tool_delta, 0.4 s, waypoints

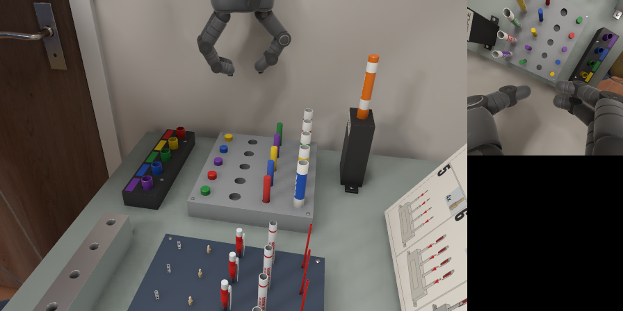R 14 265 704, -1 100 -1, -99 -1 -17, 40, tips 0 -36 162, 15 26 160, -15 25 160. Camera 418, 0 55 84, 100 1 0

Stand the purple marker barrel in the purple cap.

R519452500501500500488t500512497i500497500m500498500
